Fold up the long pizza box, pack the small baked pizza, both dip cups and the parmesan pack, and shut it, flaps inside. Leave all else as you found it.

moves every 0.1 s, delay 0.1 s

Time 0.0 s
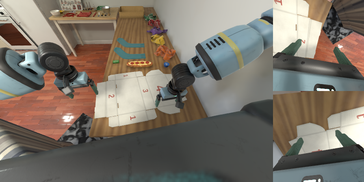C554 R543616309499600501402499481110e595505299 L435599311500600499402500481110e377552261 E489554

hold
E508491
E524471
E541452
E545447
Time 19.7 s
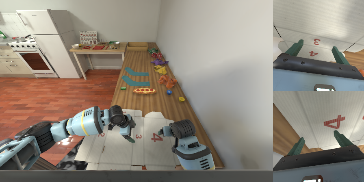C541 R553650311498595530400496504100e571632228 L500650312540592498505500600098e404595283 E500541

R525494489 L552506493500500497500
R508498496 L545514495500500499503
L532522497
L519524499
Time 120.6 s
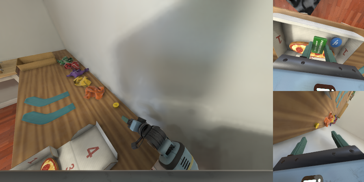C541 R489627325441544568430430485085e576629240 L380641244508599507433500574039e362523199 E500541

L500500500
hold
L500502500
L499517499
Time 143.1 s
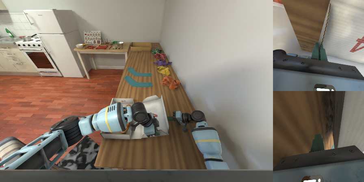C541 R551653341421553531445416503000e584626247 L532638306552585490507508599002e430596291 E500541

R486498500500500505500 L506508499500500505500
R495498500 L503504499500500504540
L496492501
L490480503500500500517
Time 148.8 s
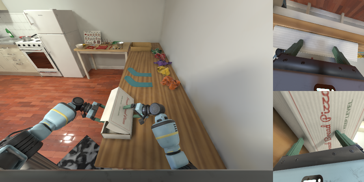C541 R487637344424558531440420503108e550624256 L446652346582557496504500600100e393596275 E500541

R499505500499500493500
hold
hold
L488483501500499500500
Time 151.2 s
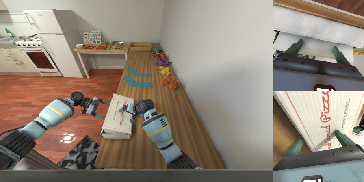C541 R483643345445578530418442503108e546620262 L450639346582557497504500600100e389593274 E500541

R498510500500500495500 L476497501500499501500
R499511500500500494500 L466487502500499505500e484484497
R500511500500499494500 L461475502500500510500e478475497
R500509500500499496500 L463465501501500514500e478470497
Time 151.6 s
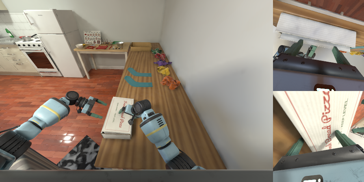C541 R483647345452582530414448503108e545620262 L441637346580560497503500600100e385590273 E500541

R500508500 L470464500500500516500e482471498
R500506500 L483475501500500511500
R501508500 L494494500
hold
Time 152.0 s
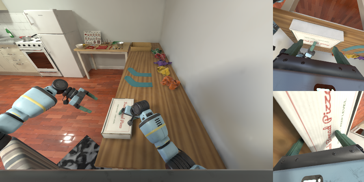C541 R483650346453583530413451502109e545620263 L428623347567575498503500600100e378579273 E500541

R501506500
hold
hold
hold
hold
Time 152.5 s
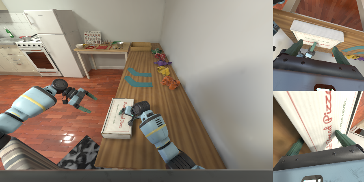C541 R483650345452583529414449502109e545620263 L428623347567574498503500600100e378579273 E500541

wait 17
L500500500
hold
hold
hold
hold
hold
hold
R501504500
R502498499
R504492499
R505485500
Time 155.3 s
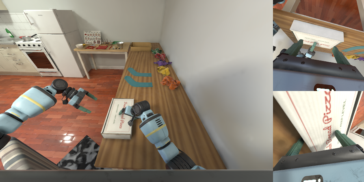C541 R483650345453584529413450503108e545620262 L428623347567574498503500600100e378579272 E500541

R505482501
R503489500
hold
hold
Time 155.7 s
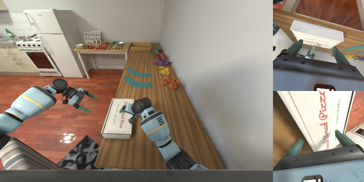C541 R485644345454584529413451502108e546619264 L428623347567574498503500600100e378579272 E500541

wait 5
L501501500
hold
hold
hold
R512481495500500500489
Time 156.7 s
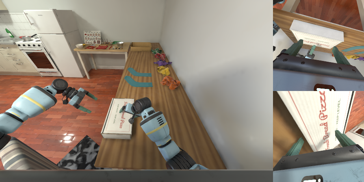C541 R485644345454584529413451503108e546619264 L428623347567574498503500600100e378579272 E500541

R525462490500500500477
R531454487
R529458487
R518473492
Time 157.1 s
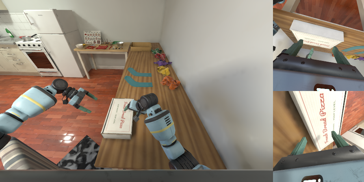C541 R495629341454584529413451502085e551620264 L428623347567574498503500600100e378579272 E500541

R506490498
hold
hold
hold
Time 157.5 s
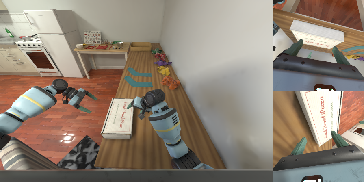C541 R498624340454584529413451502085e551620265 L428623347567574498503500600100e378579272 E500541

hold
hold
hold
hold
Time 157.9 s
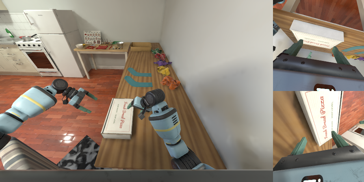C541 R498624340454584529413451502085e551620265 L428623347567574498503500600100e378579272 E500541

hold
hold
hold
hold
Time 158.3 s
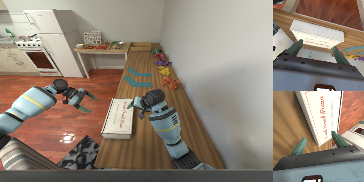C541 R498624340454584529413451502085e551620265 L428623347567574498503500600100e378579272 E500541

done
